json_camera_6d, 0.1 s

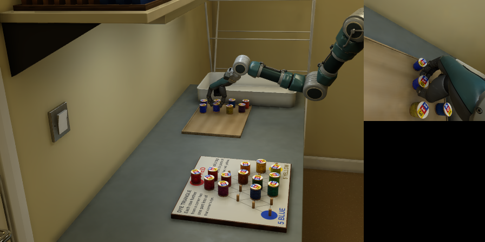R 159 -77 1970, -1 92 39, -85 -21 49, 25, tips 16 28 124, 24 68 125, 6 68 125, -10 40 63, -21 40 57. Base. Camera 708, -4 -93 -37
{"arm": {"position": [0.159, -0.077, 1.970], "rotation": [-0.535, 0.327, -0.779, -0.845, -0.212, 0.491], "gripper": 0.025, "thumb": [0.016, 0.028, 0.124], "index": [0.024, 0.068, 0.125], "middle": [0.006, 0.068, 0.125], "ring": [-0.010, 0.040, 0.063], "little": [-0.021, 0.040, 0.057]}, "base": [0.000, 0.000, 0.000]}

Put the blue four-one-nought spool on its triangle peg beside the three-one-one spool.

{"arm": {"position": [0.158, -0.112, 1.949], "rotation": [-0.485, 0.336, -0.807, -0.875, -0.191, 0.446], "gripper": 0.010, "thumb": [0.016, 0.039, 0.121], "index": [0.023, 0.061, 0.124], "middle": [0.006, 0.060, 0.123], "ring": [-0.010, 0.040, 0.061], "little": [-0.021, 0.039, 0.055]}, "base": [0.000, 0.000, 0.000]}
